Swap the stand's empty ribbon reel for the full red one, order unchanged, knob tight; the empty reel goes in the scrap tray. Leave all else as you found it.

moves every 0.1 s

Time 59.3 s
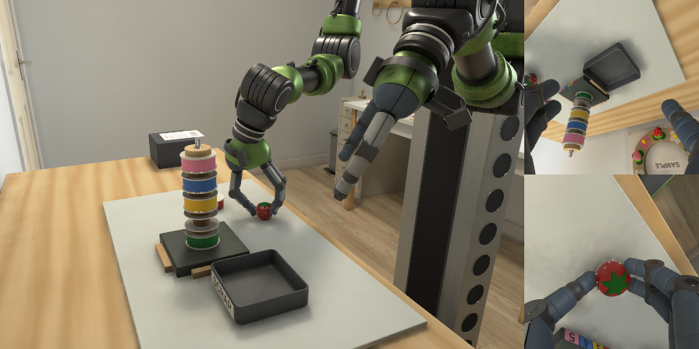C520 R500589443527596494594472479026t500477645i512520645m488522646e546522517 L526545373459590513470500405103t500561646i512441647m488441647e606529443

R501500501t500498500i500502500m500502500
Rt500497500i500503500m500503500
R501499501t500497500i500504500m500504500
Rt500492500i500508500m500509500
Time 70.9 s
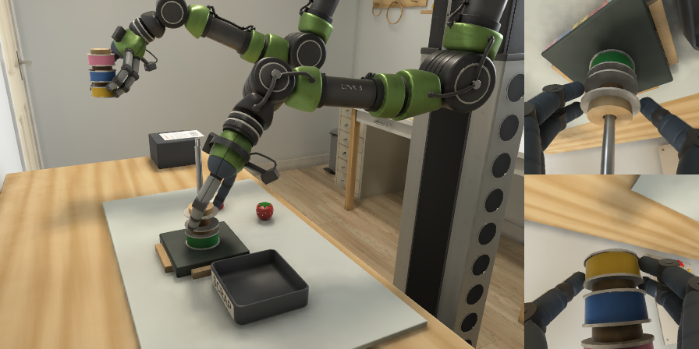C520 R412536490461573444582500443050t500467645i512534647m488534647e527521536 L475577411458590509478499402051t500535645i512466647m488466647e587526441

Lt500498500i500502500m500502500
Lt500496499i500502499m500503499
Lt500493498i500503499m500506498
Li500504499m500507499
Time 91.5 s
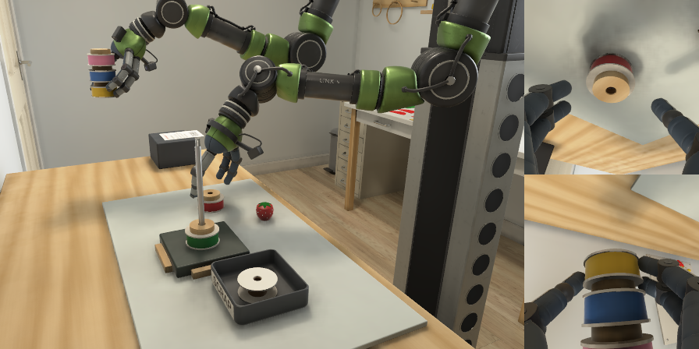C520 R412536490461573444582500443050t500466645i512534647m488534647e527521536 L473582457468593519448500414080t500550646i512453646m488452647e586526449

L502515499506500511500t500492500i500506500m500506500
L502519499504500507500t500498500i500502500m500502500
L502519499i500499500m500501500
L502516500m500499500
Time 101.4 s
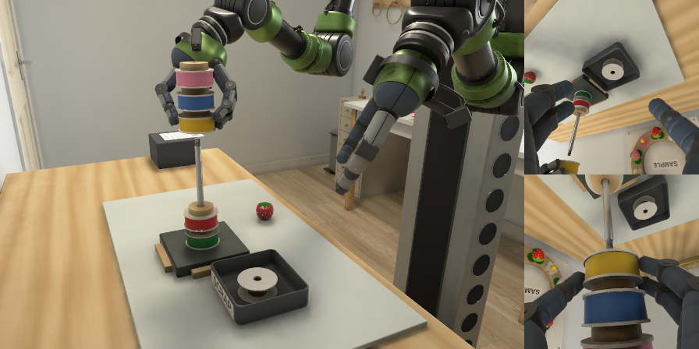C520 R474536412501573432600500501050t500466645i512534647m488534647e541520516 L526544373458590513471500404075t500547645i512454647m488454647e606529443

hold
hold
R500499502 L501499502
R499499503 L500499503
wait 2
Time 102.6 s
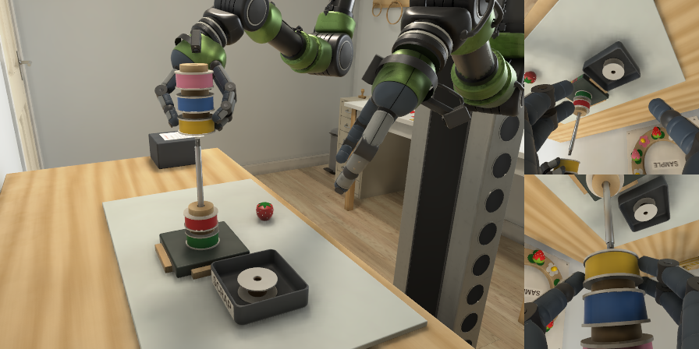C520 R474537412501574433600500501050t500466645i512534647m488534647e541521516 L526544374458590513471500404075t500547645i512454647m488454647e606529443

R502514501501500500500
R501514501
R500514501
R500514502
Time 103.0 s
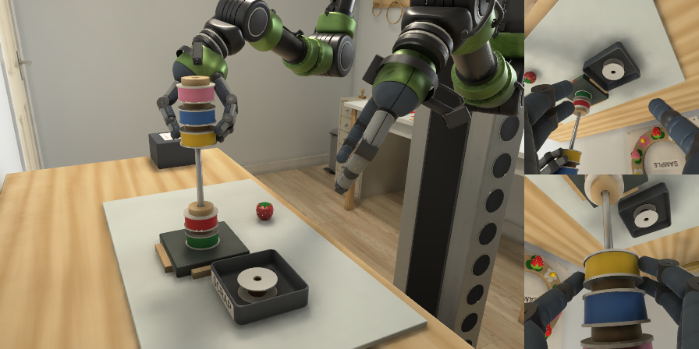C520 R474541412501575433600500501050t500466645i512534647m488534647e541521517 L526544373458590513471500404075t500547645i512454647m488454647e606529443

R501515502
R501517502
R501518501
R501521501
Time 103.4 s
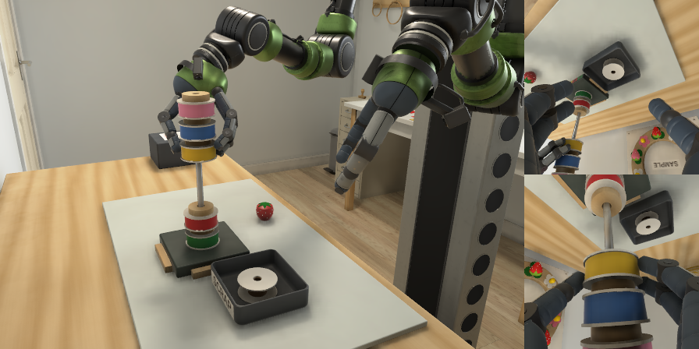C520 R474547412501575434600500501050t500466645i512534647m488533647e542521518 L526544373458590513471500404075t500547645i512454647m488454647e606529443

R501524501
R501526501
R501527502
R501527502
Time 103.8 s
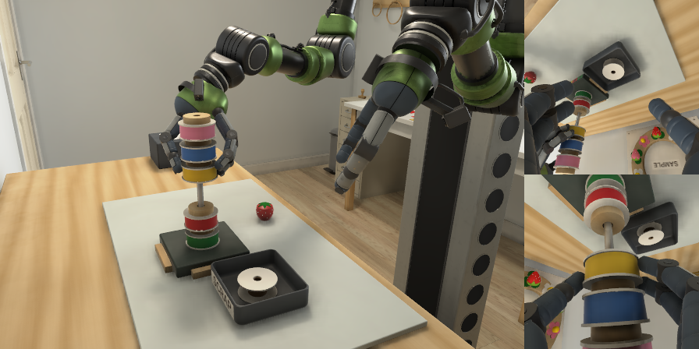C520 R474557412501575433600500502050t500466645i512534647m488533646e543522518 L526544374458590513471500404075t500547645i512454647m488454647e606529443

R501526502
R501524501
R501521501
R501516501
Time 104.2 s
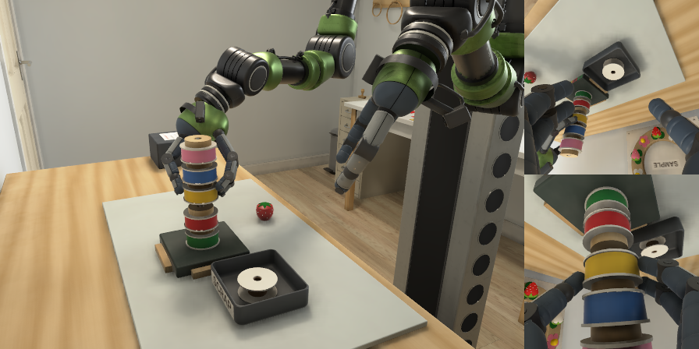C520 R474565412501575433600500501050t500466645i512534647m488533646e543522519 L526544373458590513471500404075t500547645i512454647m488454647e606529443

R501510501
R501505501
hold
hold
Rt500509498i500492498m500492498
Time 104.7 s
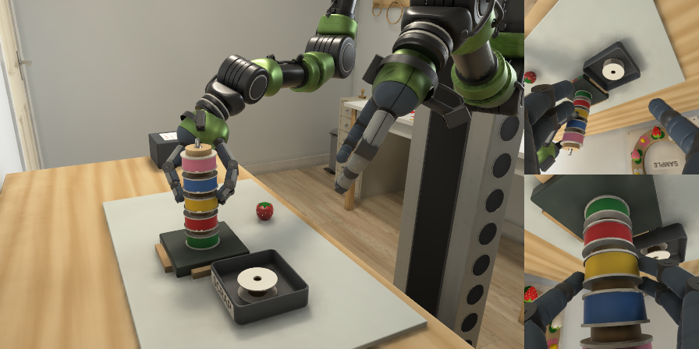C520 R474569412501575433600500501051t500466645i512534646m488533646e543522519 L526544374458590513471500404075t500547645i512454647m488454647e606529443

R501499501t500503500i500497500m500497500
Rt500499500i500501500m500501500
R501499502t500498500i500502500m500502500
Rt500497500i500504500m500504500
R500499504t500496500i500505500m500505500
R500497508t500491500i500508500m500509500
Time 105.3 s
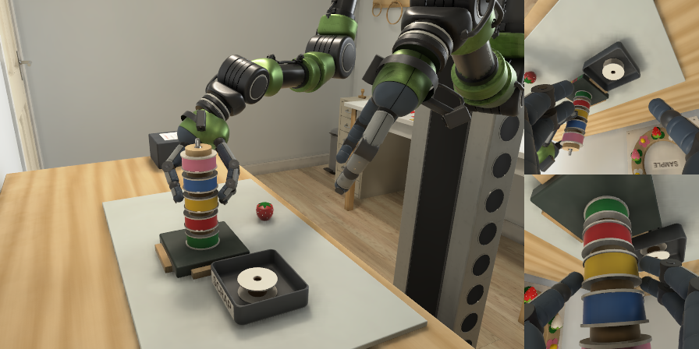C520 R474569412501575433600500501058t500462645i512537647m488537647e543522519 L526544373458590513471500404075t500547645i512454647m488454647e606529443

R500494515t500493500i500507500m500507500
R500491525
R501488534
R503487540502501499500
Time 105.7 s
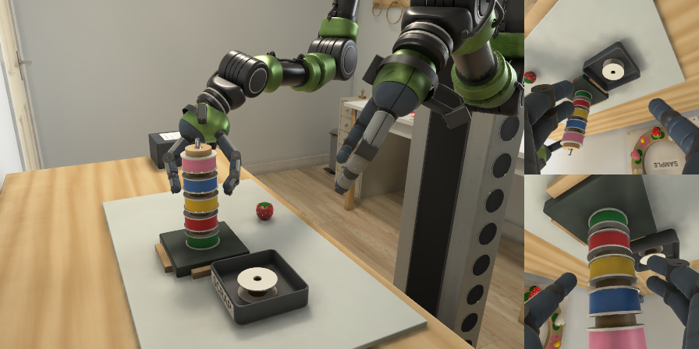C520 R474566419501575433600500501071t500455645i512544647m488543647e545524524 L526544373458590513471500404075t500547645i512454647m488454647e606529443

R507487541506502498500
R516491537513503495500
R525495532519505492500
R532501526524506489500
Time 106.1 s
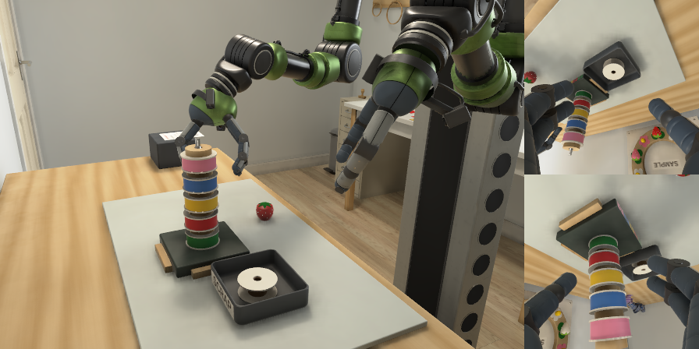C520 R478563432503582443600495498071t500455645i512544647m488543647e550526530 L526544374458590513471500404075t500547645i512454647m488454647e606529443

R534506522527506488500
R535513518528505487500
R536520516528504486500
R534523513526504486500
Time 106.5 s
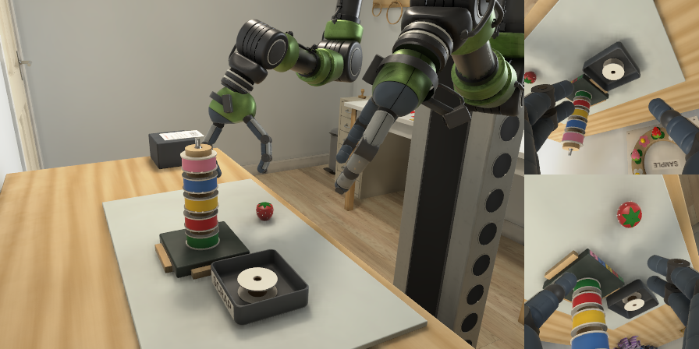C520 R489567439511594467598484489071t500455645i512544647m488543647e549525525 L526544373458590513471500404075t500547645i512454647m488454647e606529443

R531524511523503487500
R524519507517502490500
R516513505511501493500
R509507504506500496500
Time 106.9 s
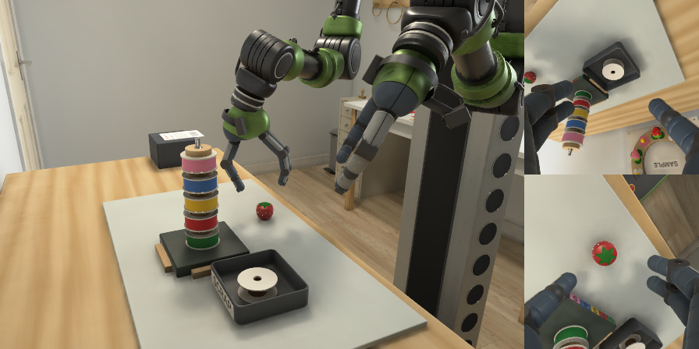C520 R499575443525596491594474479071t500455645i512544647m488543647e547523518 L526544373458590513471500404075t500547645i512454647m488454647e606529443

hold
hold
hold
R500499501
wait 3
R500500501
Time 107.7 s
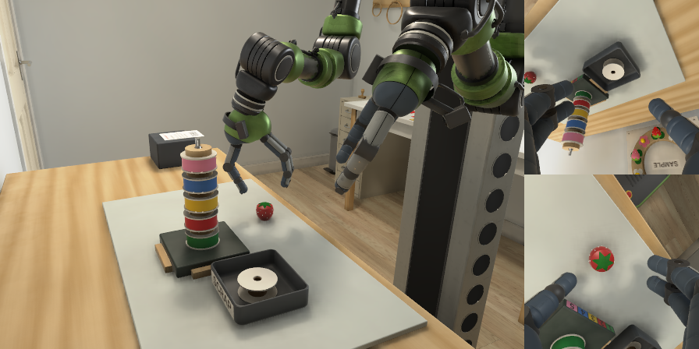C520 R500576443527596494594472479071t500455645i512544647m488543647e546522517 L526544373458590513471500404075t500547645i512454647m488454647e606529443

hold
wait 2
R501504501t500505500i500495500m500495500
R501509501
R500516501t500505500i500495500m500495500
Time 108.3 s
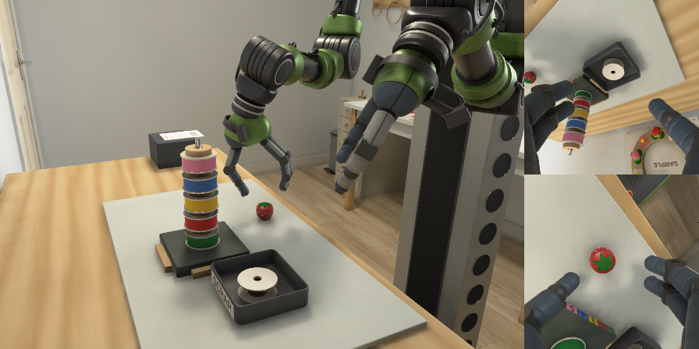C520 R500578443527596494594472479064t500459645i512540647m488540647e546522517 L526544373458590513471500404075t500547645i512454647m488454647e606529443

R500521501i500498500m500498500
R500524501t500508499i500494499m500494499
R500523501t500503500i500498500m500498500
R500520501t500508499i500493499m500493499
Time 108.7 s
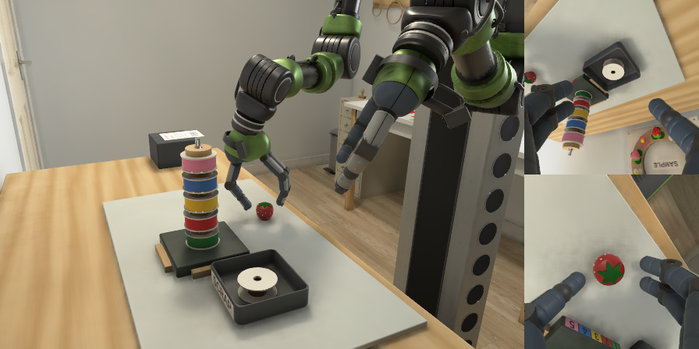C520 R500586443527596494594472479055t500464645i512536646m488536646e546522517 L526544373458590513471500404075t500547645i512454647m488454647e606529443

R500515501t500497501i500501501m500501501
R501509501
hold
Rt500498500i500501500
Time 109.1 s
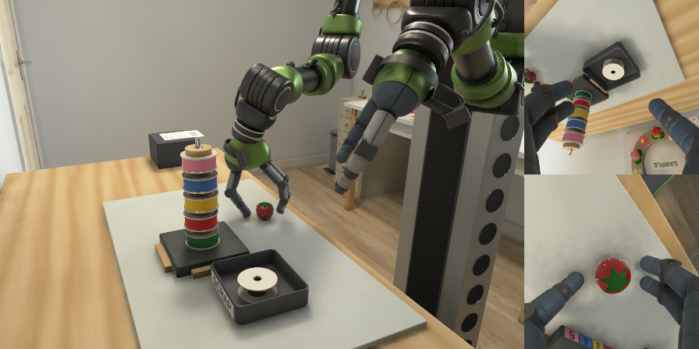C520 R500589443527596494594472479057t500463646i512537647m488536647e546522517 L526544373458590513471500404075t500547645i512454647m488454647e606529443

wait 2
R500500502t500504500i500496500m500495500
Rt500512500i500488500m500488500
Rt500512500i500488500m500487500
Rt500512500i500488500m500487500
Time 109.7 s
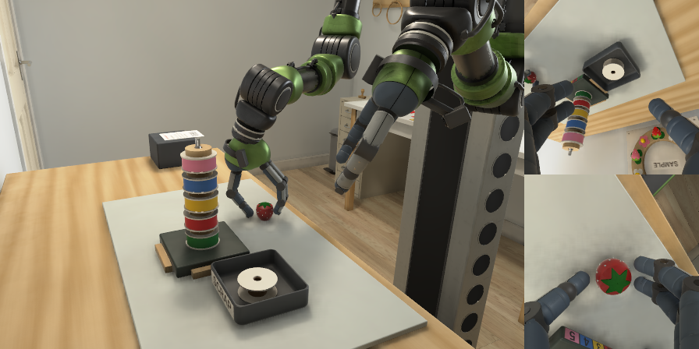C520 R500589443527596494594472479040t500471646i512528647m488528647e546522517 L526544373458590513471500404075t500547645i512454647m488454647e606529443

Rt500503499i500497499m500497499
Rt500508498i500494498m500494498
Rt500502499i500498499m500497499
Rt500508498i500494499m500493499
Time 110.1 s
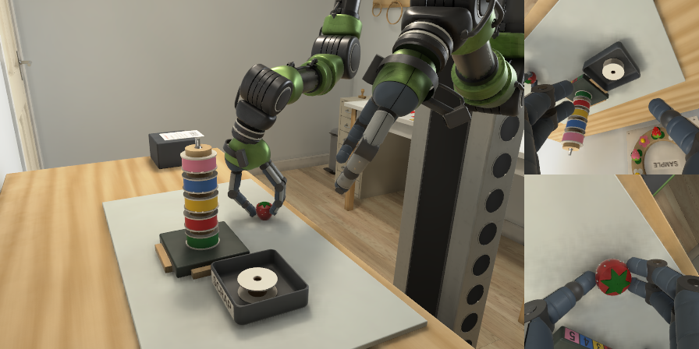C520 R500589443527596494594472479029t500477645i512523646m488522646e546522517 L526544373458590513471500404075t500547645i512454647m488454647e606529443

Rt500512497i500490498m500489498
R500498501t500515495i500488497m500487496
R500497501
R500495501
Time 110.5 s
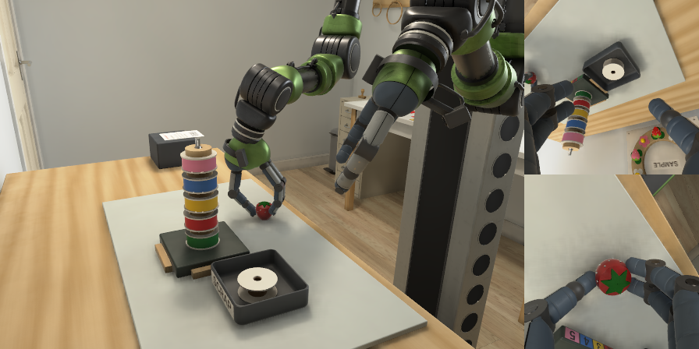C520 R500589443527596494594472479026t500478645i512522646m488521646e546522517 L526544373458590513471500404075t500547645i512454647m488454647e606529443

R501491502t500513496i500490497m500489497
R501486502t500512496
R501482502
R500481501
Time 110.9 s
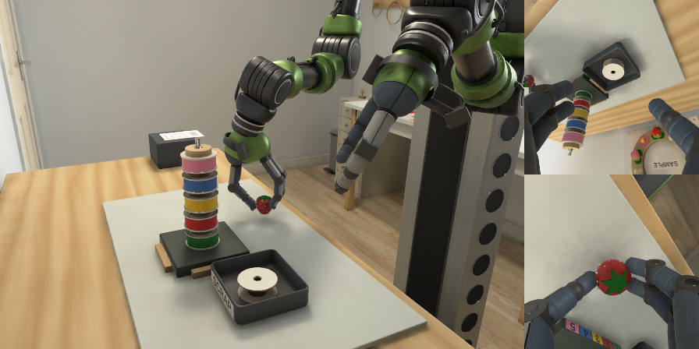C520 R500585443527596494594472479026t500478645i512522646m488521647e546522517 L526544373458590513471500404075t500547645i512454647m488454647e606529443

R500486501
hold
R501497501
hold
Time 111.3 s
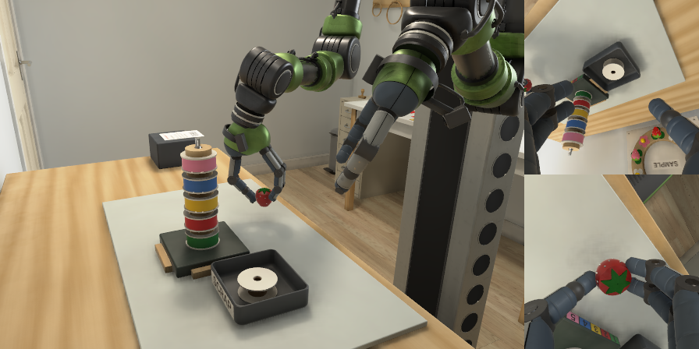C520 R500582443527596494594472479026t500478645i512522646m488521647e546522517 L526544373458590513471500404075t500547645i512454647m488454647e606529443

R501499501
hold
R500497501 L501497502
R500491501e499491498 L501491502e499492499
R500482501e499482498 L500482501e499483498
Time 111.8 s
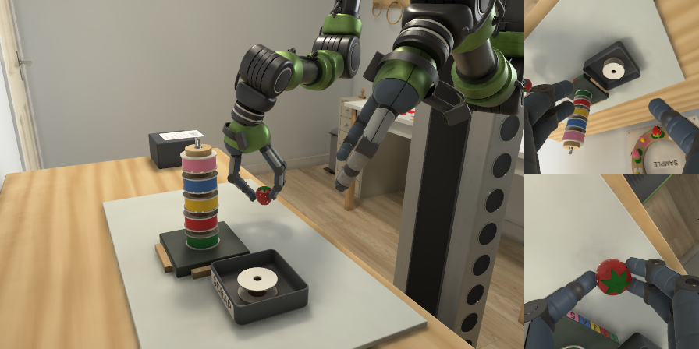C520 R500581443527596494594472479026t500478645i512522646m488521647e546522517 L526543374458590513471500404075t500547645i512454647m488454647e606528443

R501473501500500500500e499475499 L500473501e498475498
R501468502e499473499 L501467501e497473497
R501468502e499473499 L501467502e498473497
R501471502e499473499 L501470502e498473498
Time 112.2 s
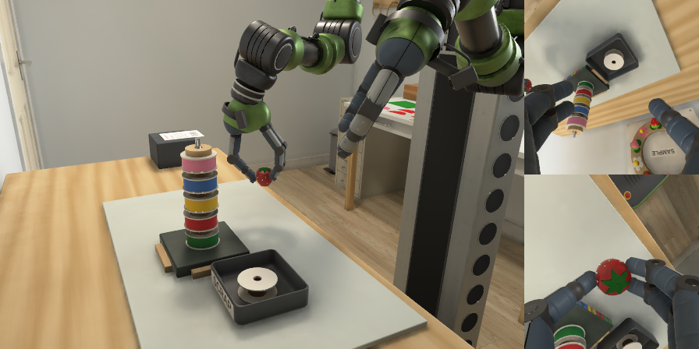C520 R500570443527596494594472479026t500478645i512522646m488521647e546513517 L526532374458590513471500404075t500547645i512454647m488454647e606520443

R500474501e499473499 L500473501e499473499
R500475501e499473499 L500475501e499473499
R500479501e499473499 L501479501e501474501
R501486501e499480499 L501486502e501481501
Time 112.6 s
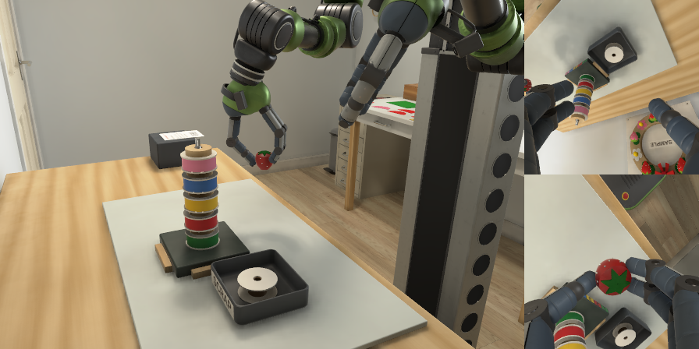C520 R500562443527596494594472479026t500478645i512522646m488521647e546504517 L526525373458590513471500404075t500547645i512454647m488454647e606511443

hold
hold
hold
R498494499500497500500
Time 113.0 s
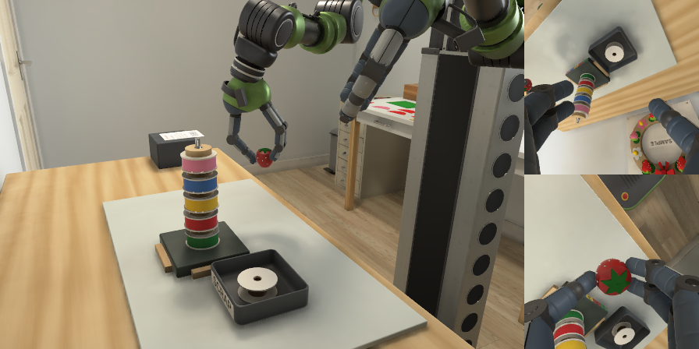C520 R500561443527596494594472479026t500478645i512522646m488521647e546501517 L526523374458590513471500404075t500547645i512454647m488454647e606508443

R496489496500493500500
R492478491500486500500 L501499501
R489469486500480500500
R484458480500473500500t500511497i500491498
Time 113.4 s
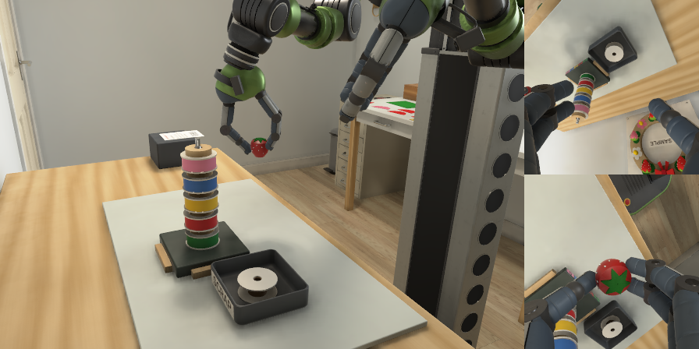C520 R497553439528596499596472496026t500478645i512522646m488521647e544500514 L526523374458590513471500404075t500547645i512454647m488454647e606508443

R481452476500468500500
R478450472500465500500
R475454469499464500500
R470464462499464500500m500490497
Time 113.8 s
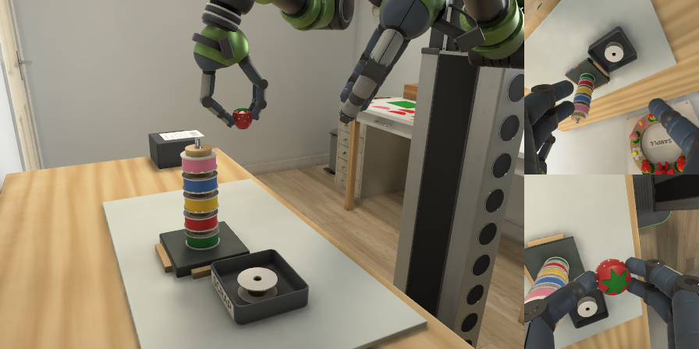C520 R489538430526596510590472535027t500478645i512522646m488521647e537493504 L526523373458590513471500404075t500547645i512454647m488454647e606508443

R465475456499465500500t500511497i500492498m500491497
R464487455500470500500t500510497
R467496459499476500500
R475501470499484501500
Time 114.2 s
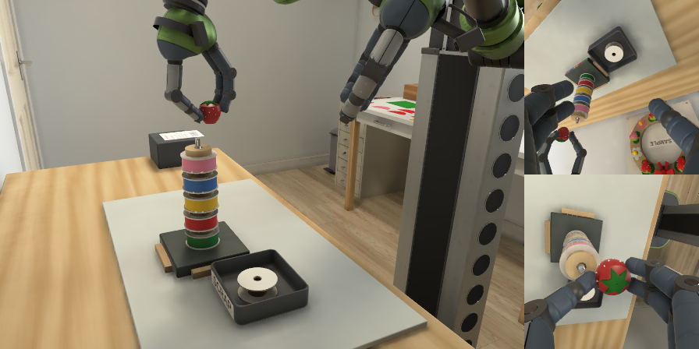C520 R477533414522596519572471563027t500477645i512522646m488521647e526478489 L526523373458590513471500404075t500547645i512454647m488454647e606508443

R484502481499490501500
R492501491499495501500
hold
hold
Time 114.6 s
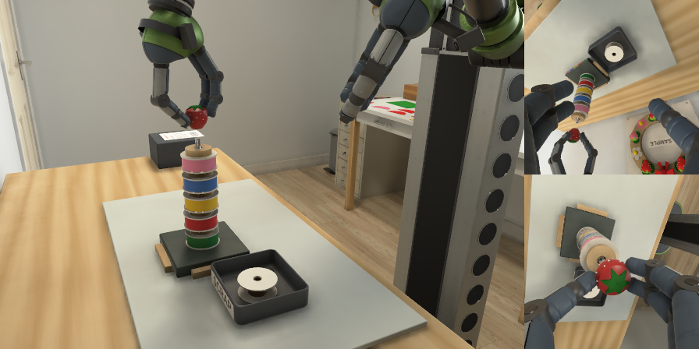C520 R473534410520596520568472568027t500477645i512522646m488521647e522470484 L526523374458590513471500404075t500547645i512454647m488454647e607508443

hold
hold
R501505502
R502509502500499500500
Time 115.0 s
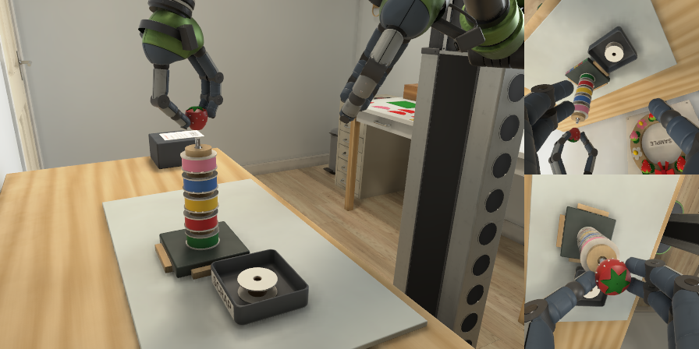C520 R473535410520596520568472568027t500477645i512522646m488521647e522470484 L526523373458590513471500404075t500547645i512454647m488454647e607508443

R502512502
R501511501
R501509501
R501507502
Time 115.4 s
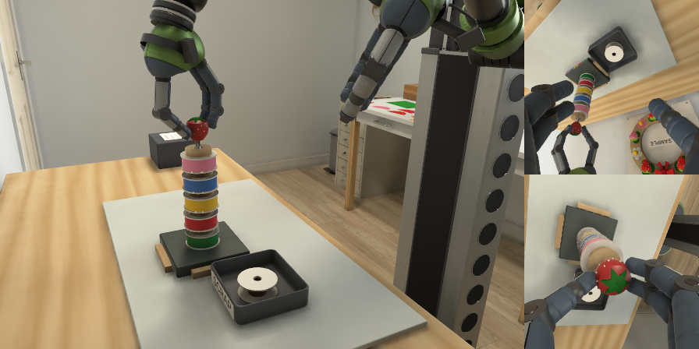C520 R474539410519596520567472568027t500477645i512522646m488521647e522469483 L526523373458590513471500404075t500547645i512454647m488454647e606508443

R501505502
R501504502
R501503502
R501502503499501500500
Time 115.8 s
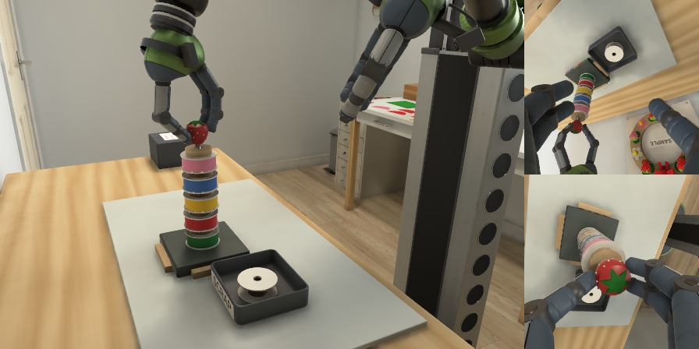C520 R473540410519596520567472568027t500477645i512522646m488520646e522469483 L526523373458590513471500404075t500547645i512454647m488454647e606508443

R501502503499506500500
R501502503500513500500
R501502503500526500500
R501502503500539500500
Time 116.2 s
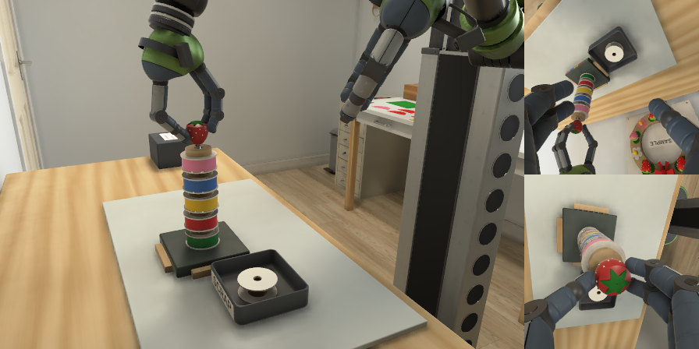C520 R473540410523596515579473554027t500477645i512522646m488520646e522469483 L526523373458590513471500404075t500547645i512454647m488454647e606508443

R501502504500554500500
R502502504500564500500
R502502504501571500500
R503502504501573500500
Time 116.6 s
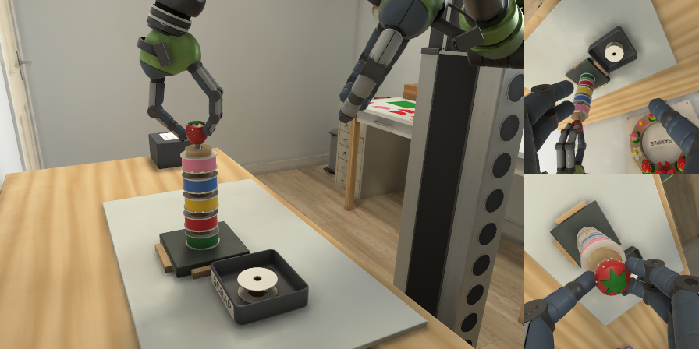C520 R473540411528596496595472486027t500477645i512521646m488520646e522468483 L526523374458590513471500404075t500547645i512454647m488454647e606508443

R503502504501574500500
R504502503500573500500t500512497
R504501503500573500500
R504501502501573500500i500492497m500491497
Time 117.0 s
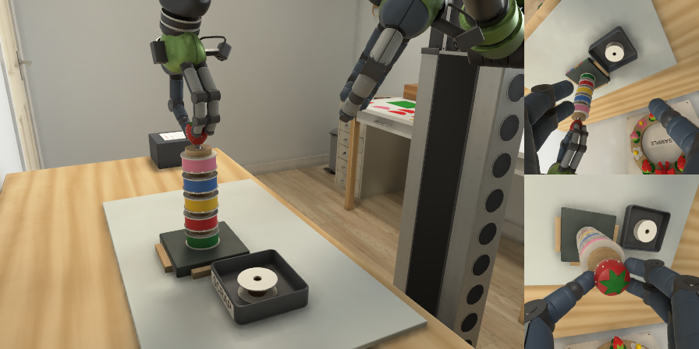C520 R473540411517596477560472425027t500477645i512521646m488520646e521467482 L526523374458590513471500404075t500547645i512454647m488454647e606508443

R504501501501574500500
R504501500501574499500
R504501500500574499500
R504501500500573499500
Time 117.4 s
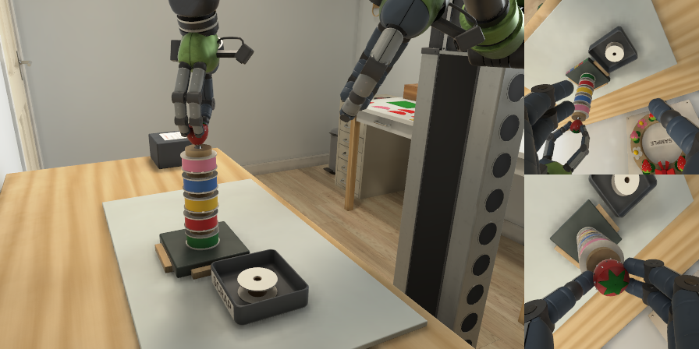C520 R474540411491596474471472409026t500476645i512520645m488519646e520464480 L526523374458590512471500404075t500547645i512454647m488454647e606508443

R503501499500573500500t500514496
R503501499500573500500
R502501498499574500500
R502501498499574499500
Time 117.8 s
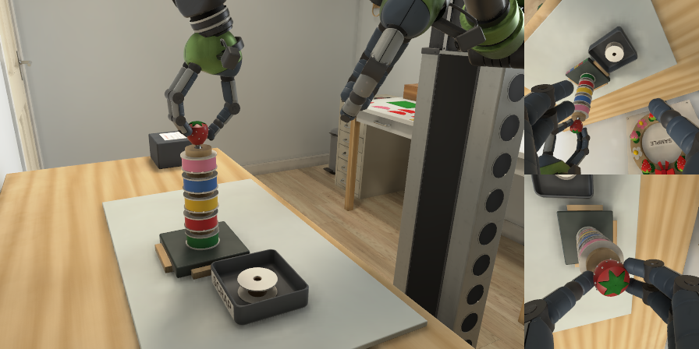C520 R474540411473596490412472463026t500476645i512520645m488519646e520464480 L526523374458590513471500404075t500547645i512454647m488454647e606508443

R501501498499574499500
R500501498499573499500
R500501498499573500500
R499501499499573501500
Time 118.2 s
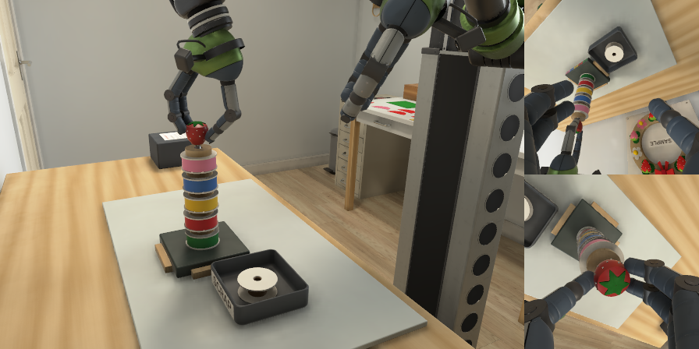C520 R474540411475596514414472543026t500477645i512521645m488520646e520465481 L526523373458590513471500404075t500547645i512454647m488454647e606508443

R498501499499574501500t500515495i500492498
R498500500499574500500
R498500501499574500500
R497500502499572501500
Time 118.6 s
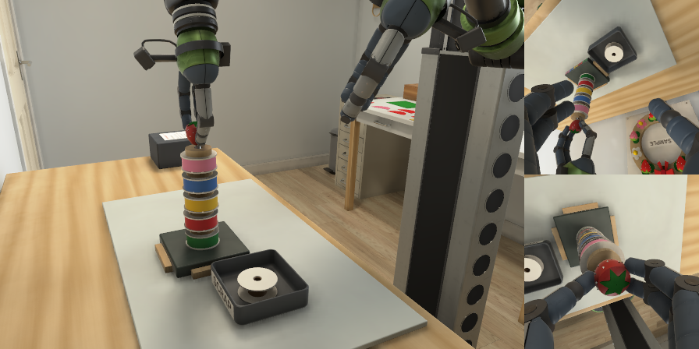C520 R474541410494596528477472593026t500477645i512521646m488520646e521467483 L526523373458590513471500404075t500547645i512454647m488454647e606508443

R498500502499566501500m500490497
R498500503499556501500
R499500503499537501500i500491498
hold
